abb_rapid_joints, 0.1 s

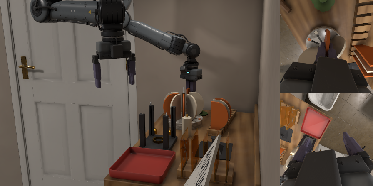R joints -39 -8 13 131 50 -92 -13, 160 -350 1120, 0 0 -100, -78 -62 0, 94. L joints -18 -9 12 89 14 -70 37, 284 284 939, 0 0 -100, 90 -43 0, 12. Torso joints 786. Base. Camera 542 -1247 1310, -31 92 -23, 95 31 -3
T_ROB_R: MoveAbsJ [-39.1,-7.8,12.6,131.4,49.6,-92.4,-12.7], vmax, fine, tool0;
T_ROB_R: g_MoveTo 94.0;
T_ROB_L: MoveAbsJ [-17.6,-9.0,11.6,89.4,14.2,-69.7,37.4], vmax, fine, tool0;
T_ROB_L: g_MoveTo 11.6;
Set_torso [785.7];
Set_base [0.0,0.0,0.0];

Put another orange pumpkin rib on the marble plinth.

T_ROB_L: MoveAbsJ [-17.2,-9.1,12.1,88.2,13.8,-68.7,37.3], vmax, fine, tool0;
T_ROB_L: g_MoveTo 0.0;
